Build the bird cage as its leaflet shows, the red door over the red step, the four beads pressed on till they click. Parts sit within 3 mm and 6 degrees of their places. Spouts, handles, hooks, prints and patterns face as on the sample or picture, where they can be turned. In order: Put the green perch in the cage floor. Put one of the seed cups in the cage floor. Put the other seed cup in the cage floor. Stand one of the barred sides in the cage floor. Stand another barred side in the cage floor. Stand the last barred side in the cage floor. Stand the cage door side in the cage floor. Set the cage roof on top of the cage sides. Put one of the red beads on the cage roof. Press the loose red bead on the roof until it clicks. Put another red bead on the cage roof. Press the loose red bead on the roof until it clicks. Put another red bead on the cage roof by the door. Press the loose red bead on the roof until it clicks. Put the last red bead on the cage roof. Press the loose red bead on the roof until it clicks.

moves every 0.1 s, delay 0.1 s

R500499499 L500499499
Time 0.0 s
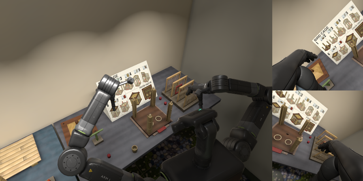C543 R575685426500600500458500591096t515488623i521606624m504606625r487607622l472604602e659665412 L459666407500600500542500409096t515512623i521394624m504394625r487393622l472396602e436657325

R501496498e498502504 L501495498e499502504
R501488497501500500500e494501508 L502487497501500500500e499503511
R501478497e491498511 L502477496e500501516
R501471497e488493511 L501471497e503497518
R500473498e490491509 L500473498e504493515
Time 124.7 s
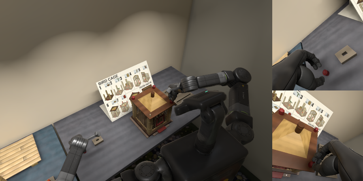C543 R547695439500600500467500594000t515538625i524553626m507553625r490540566l479539560e631657437 L414737382500600500557500418027t515474624i523433625m506432626r490460566l479461559e428675284

R502507500t501505498i500496499m500497499l500501499
R502510500t501509497i499495498m500496498r500500498l500501498
R502514499t501510496m500496498r500500497l501500497
R501515499t501510497i499495499m499495499l501500497
R501517499t501508497i499496499m499496499r500500497
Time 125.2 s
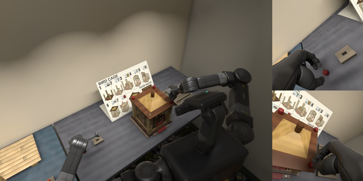C543 R547696439499600501467498594000t515541624i523549625m507551624r490540564l479539557e631658438 L414737382500600500557500418027t515474624i523433625m506432626r490460566l479461559e428674284

R501518499r500500497l500500498
R501517499
R501513500
R501509500t501508498i499497499r500501499l500501499
R501504500t501503499i500504501m501500500r500501501l500501500e500498500
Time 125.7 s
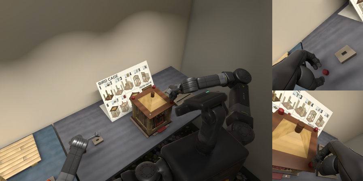C543 R547696439499600501467498594000t515541624i524549625m506551624r490540561l479539555e631658438 L414737381500600500557500418027t515474624i523433625m506432626r490460566l479461559e428675284

R501500499499499499500t500494500i501509501m501509501r500500502l500500503e500495499
R501498499t500487500i501515500m500513500
Rt500486501i502514500m500515501r500500502l500500503
R501500499i500511499m500508501r500500502l500500502
R501503499t500496500r500500502l500500502
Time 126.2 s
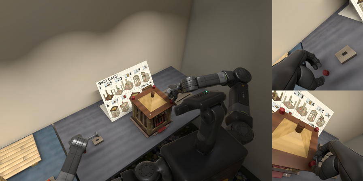C543 R547696439500600500466500594019t515530624i525562626m506564625r490540563l479539558e631657437 L414737382500600500557500418027t515474624i523433625m506432626r490460566l479461559e428675284

R501507499t500499500i499502500r500500502
R501509500r500500502
R501509500
R501507500
hold
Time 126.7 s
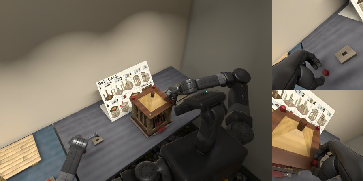C543 R547699439500600500466500594023t515527625i524565626m507566626r490540566l478539560e631659438 L414737382500600500557500418027t515474624i523433625m506432626r490460566l479461559e428675284

Rt500504500i500496500m500496500
R502500500t500506500i500493500m500494500
R502501500m500494500
Rt500505500i500493500
Rt500503499i500497499m500498499
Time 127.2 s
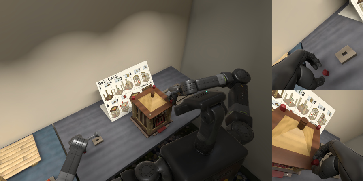C543 R547700438500600500466500594015t515531625i524560626m507562626r490540566l478539560e631659438 L414737382500600500557500418027t515474624i523433625m506432626r490460566l479461559e428675284

R501499500t500507498i499496498m499496498r500500499l501500499
R501497500t501511496i498495497m499494497r500500497l501500497
hold
Ri499493498m500494498r500500497
Rr500500497l500500498
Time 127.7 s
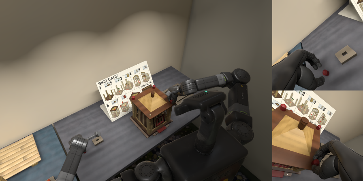C543 R547700438500600500466500594013t515532624i524560625m506561626r490540563l479539557e631659438 L414737382500600500557500418027t515474624i523433625m506432626r490460566l479461559e428675284

Rl500500498
Rt501511497r500500497l500500498
Rt500506499i499497499m500497499r500500499 L501501501500500501500
Rt500501500i500501500m500501500r500500501l500500501 L500506502
Rt500499500 L500515503
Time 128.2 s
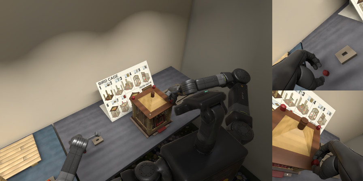C543 R547700439500600500466500594013t515532625i524559626m506561626r491540560l479539554e631659438 L414738382500600500557500418027t515474624i523433625m506432626r490460566l479461559e428675284

Rt500499500i500502500m500502500 L500523503
Rt500498500i500502500m500502500r500500501 L501525502t500495500i500503500m500506499
Rt500497500i500503500m500503500 L501520501
Rt500494500i500507500m500506500r500500502l500500502 L500512500t500495500i500504501m500506500
Rt500496500 Lt500496500i500504500m500505500
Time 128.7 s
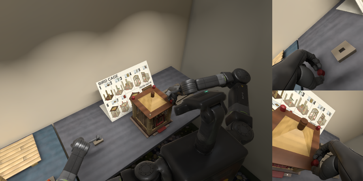C543 R547700439500600500466500594020t515529625i524563626m506564626r491540562l479539556e631659438 L413748383500600500557500418019t515470624i524435625m506437625r490460566l479461559e427676287

Rm500503499r500500502 L501501500t500496500i500504500m500505500
Rr500500502l500500502 Lt499500500i500506500m500501500
Ri499500500 Lt500499500i500501500m500501500
Rr499500502 Lt500494498i500501499m500503498l500500499
Lt501489497i499502499m499505498r500500497l500500497
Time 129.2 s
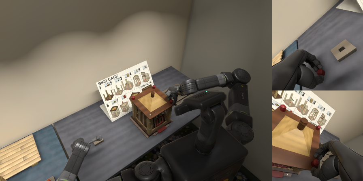C543 R547700439500600500466500594028t515525625i524568626m506568625r491540565l478539559e631659438 L413749383500600500557500418015t515470625i524439626m507440626r490460566l479461559e427677288

Lt501491497m500504498
Rr500501500 Lt501492498r500500497
Li500504498r500500497l501499498
Ll501499498
R501498500 L501498500t500492498r500500497l501499498
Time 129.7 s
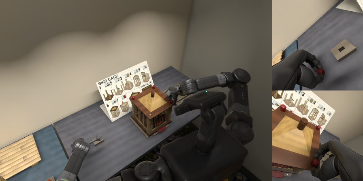C543 R547700438500600500466500594028t515525625i523568626m506568625r490540566l478539559e631659438 L413749383500600500557500418013t516468624i524438625m507440625r490460562l479460556e427677288

R502492500 L502493500i499504499m499504499r500499497l500500498
R503485501500499500500 L504486501l500500498
R509478504500496500500 L513476504500499500500r500499498l500500498
R517475507500492500500 L525470507500498500500
R527481511500487500500 L539468511500497500500
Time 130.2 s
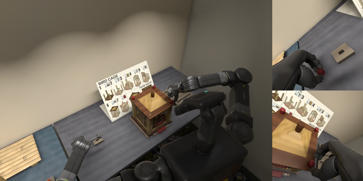C543 R548694439500600500463500593028t515525625i523568626m506568625r490540566l478539559e632657437 L416743384500600500558500419013t515467624i524438625m506441625r490459558l478460553e427676287

R534489513500483500500 L547470513500497501500t501492498r500499499l500499499
R538496515500480500500 L551472515500497501500
R538499516500479500500 L551472515500496500500t501491498i499505499m500504498r500499498l500499499e492500532
R533503514500482500500 L551473515500496499500t501490497m500505498r500499499e492499538
R526506511500486500500 L550473515500496500500e493497546
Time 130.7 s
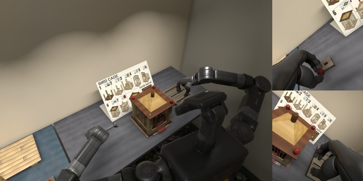C543 R564690446500600500438500578028t515525625i523568626m506568625r490540566l478539559e654663427 L438729391499600500563501422013t516467624i524438625m506441625r490458557l478458551e424677296

R516511507500491500500 L551474515499497500500e495498553
R508513503 L550474515499496500500i499506498e498495559
R503510501 L551473515500496500500e502492563
L551473515500496500500
L551473515500497500500
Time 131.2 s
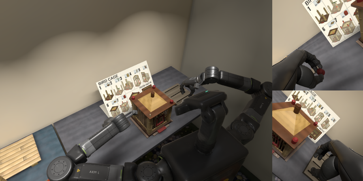C543 R570695449500600500430500571028t515525625i523568626m506568625r490540566l478539559e662667420 L462717398499600500568501426012t516467624i524438625m506441625r490457556l478458551e423675321

L551473515499497499500e519473565
L550473515500496499500e525457559
L550472514500496500500e533443554
L551472514500496500500e540440547
L551472513500496500500e544437538
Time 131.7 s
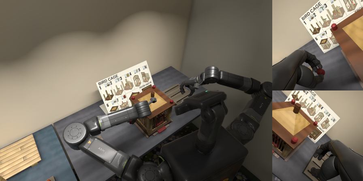C543 R570695449500600500430500571028t515525625i523568626m506568625r490540566l478539559e662667420 L487704406499600500572501430012t516467624i524438625m506441625r490457556l478458551e432660351

L550473513500496500500e550438530
L547474513500497500500e551443521
L540481511500497499500e543462517
L531488508500498499500e532480515
L518500504e519496513
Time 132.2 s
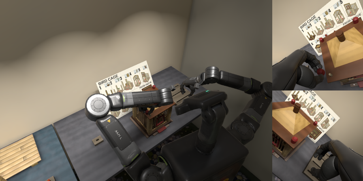C543 R571695449500600500430500571028t515525625i523568626m506568625r490540566l478539559e662667420 L509693412499600500576501435012t516467624i524439625m506441625r490457556l478458551e455633365

L508507502
L502507500
hold
hold
hold
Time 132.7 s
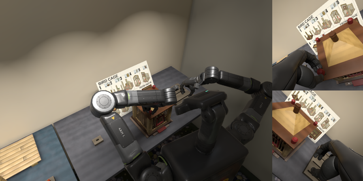C543 R570695449500600500430500571028t515525625i523568626m506568625r490540566l478539559e662667420 L513695413499600500576500435012t516467624i524438625m506441625r490457556l478458551e460632369

hold
L499500499
R498499498 L497500498
hold
R498498497
R499498498
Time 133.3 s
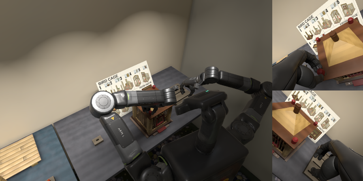C543 R570695449500600500430500571028t515525625i523568626m506568625r490540566l478539559e662667420 L512695413499600500576500435012t516467624i524438625m506441625r490457556l478458551e459632369

hold
hold
L500504499
L500508499500499501500
L499510499
L499509499
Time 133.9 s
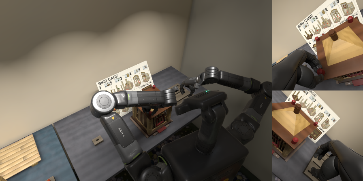C543 R570695448500600500430500571028t515525625i523568626m506568625r490540566l478539559e662667420 L512697413499600500577501436012t516467624i524438625m506441625r490457556l478458551e460633370

hold
L500502498
hold
hold
hold
L499500499t500495499i499503499m500502499
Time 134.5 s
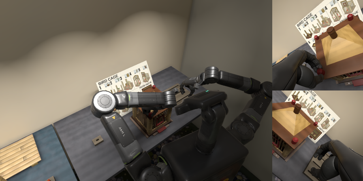C543 R570695448500600500430500571028t515525625i523568626m506568625r490540566l478539559e662667420 L512699413498600500577501436012t516467624i524438625m506441625r490457556l478458551e460634371

Lt500501500i500501500m500501500
Li500499500m500499500
L499498499t500501500i500498500m500498500
L500493500501500499500t500502500i500497500m500497500
L500487500t500503500i500497500m500497500
L499486500i500497500m500497500
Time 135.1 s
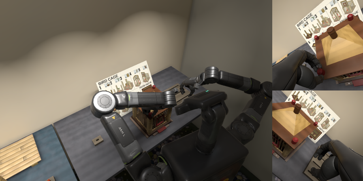C543 R570695448500600500430500571028t515525625i523568626m506568625r490540566l478539559e662667420 L512699413499600500577501436017t515469624i524436625m506439625r490457556l478458551e460634371

L499489499500500499500t500496500i500503500m500503500r500503510l501503508
L499493499t500494500i500505500m500505500
hold
Lt500495500i500506500m500506500
Lt500495500i500505500m500505500
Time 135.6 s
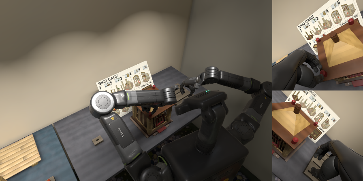C543 R570695448500600500430500571028t515525625i523568626m506568625r490540566l478539559e662667420 L512695413500600500577500436011t515466625i524439625m506442626r490460566l479461559e459632369

L499500499t500495500i500506500m500505500
L499502499t500495500i500506500m500505500
L499504499t500495500i500506500
L500507499t500497499i499502499m500502499
L500509499t500492497i499504498m500504498r500499498l500499499
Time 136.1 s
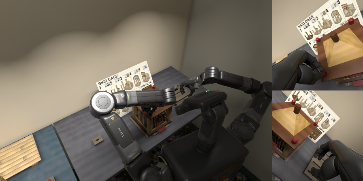C543 R570695448500600500430500571028t515525625i523568626m506568625r490540566l478539559e662667420 L512695414500600500577500436000t516460625i524447626m506449626r490460566l479461559e459633369

L500512498t501489496i498505498m500505498r500500497l501500497
L500513499m500505498
L501515499t500492498i499503499m500504499r500500497l501500497
Lr500500497
hold
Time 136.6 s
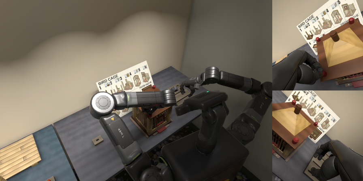C543 R570694448500600500430500571028t515525625i523568626m506568625r490540566l478539559e662667420 L512696413500600502577501436000t516458624i523449625m506449624r490460563l479461556e459634370

L500511500r500499498l500499499
L500506500t500494498
L500502500t500499499i500499500m500499500r500499500l500499500e501497499
L500498500t499508500i501491501m500491501r500500502l500500502
L500496499t499514500i501489501m500487500r500501505
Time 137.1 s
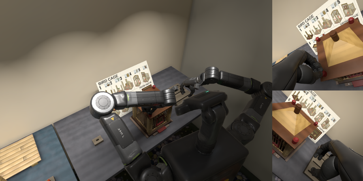C543 R570695448500600500430500571028t515525625i523568626m506568625r490540566l478539559e662667420 L512696413500600500577500436000t516458624i523448625m506449625r490459560l479460554e459633369

Lt499515501i500488500m500486501
L500499498t500509500r500500502l500500502
L500503499r499500502
L501507499m500499500l500500502
L500509499
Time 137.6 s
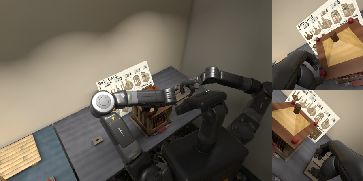C543 R570695448500600500430500571028t515525625i523568626m506568625r490540566l478539559e662667420 L513696413500600500577500436023t515472624i523435625m506434626r490460565l479460558e459633369

L500508499
L499506499l500501501
L499504499
Lt500498500i500503500m500503500
Lt500496500i500505500m500505500
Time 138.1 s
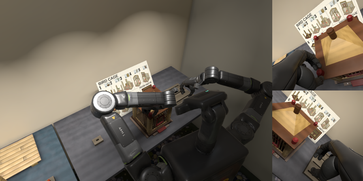C543 R570695448500600500430500571028t515525625i523568626m506568625r490540566l478539559e662667420 L513700414500600500577500436023t515472624i523434625m506434625r490460567l478461559e460634371

L500500498m500505500
Lt500497501i500505500m500505500
Lt500497501i500505500m500501500
L499498499t500499500i500500499
L500497499t500496499i500502499m500503499r500500499
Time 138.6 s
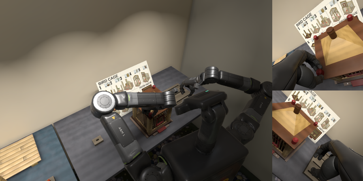C543 R570695449500600500430500571028t515525625i523568626m506568625r490540566l478539559e662667420 L513700414500600500577500436015t515469625i524439626m506438626r490460567l478461559e460634371

L500497499t500492497i499504498m500506497r500500497l501499498
Lt500493498i499504499m500505498
Lt501493498i499505499m500506498r500500497l501499497
L499497498t501492498i499505499m500506498r500500497
Lt501491497m500507497l501500498
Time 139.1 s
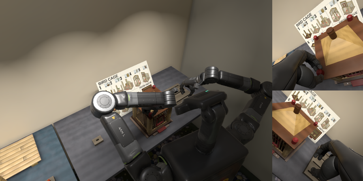C543 R570695449500600500430500571028t515525625i523568626m506568625r490540566l478539559e662667420 L513700414500600500577500436013t515468624i524440625m507439626r490460563l479460557e460634371

Lt500495499i500503499m500503499r500500499
Lt499500500i500500499m499500500r500500502l500500501
L500497499t500501500i500499500m500499500r500500502
Lt500502500i500498500m500498500
Li500497500m500497499
L499499498t500503500i500497500
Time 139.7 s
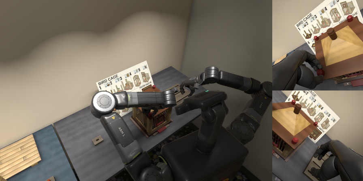C543 R570695448500600500430500571028t515525625i523568626m506568625r490540566l478539559e662667420 L513699414500600500577500436017t515470625i524438625m507437626r490460564l479460557e460634371

L499496498t500504500i500495500m500495500r500500501l500500501
L498491498t500504500m500496500
L493483496t500504500i500496500m500496500r500500502l500500502
L485475492t500508500i500492500m500493500
L472474486t500510500i500490500m500490500
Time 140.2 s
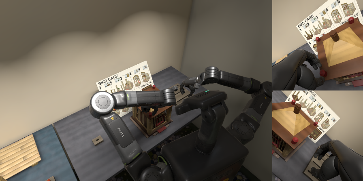C543 R570695449500600500430500571028t515525625i523568626m506568625r490540566l478539559e662667420 L511695413500600500577500436028t515475625i524432625m506431626r490460565l478460558e459633369

L459479480l501501501e465497461
L450486476e460503454
L447489475e460508450
L449490476
L453491478
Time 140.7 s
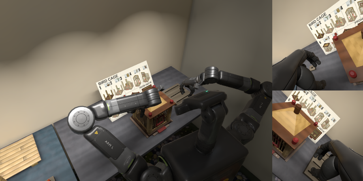C543 R570695448500600500430500571028t515525625i523568626m506568625r490540566l478539559e662667420 L491686403500600501577500436047t515484625i524423625m506422626r490460566l479461560e443633350

L462493482
L472495486
L484497492r500499500
hold
hold
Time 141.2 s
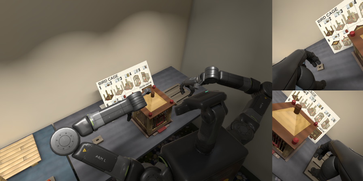C543 R570695448500600500430500571028t515525625i523568626m506568625r490540566l478539559e662667420 L476684396500600500577500436047t515484625i524423625m506422626r490460566l479461560e432639333

hold
hold
hold
hold
hold
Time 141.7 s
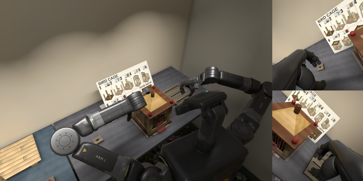C543 R570695448500600500430500571028t515525625i523568626m506568625r490540566l478539559e662667420 L476684397500600500577500436047t515484625i524423625m506422626r490460566l479461560e432639333

hold
hold
hold
hold
hold
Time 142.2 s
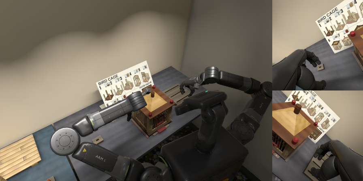C543 R570695448500600500430500571028t515525625i523568626m506568625r490540566l478539559e662667420 L476684397500600500577500436047t515484625i524423625m506422626r490460566l479461560e432639333

done
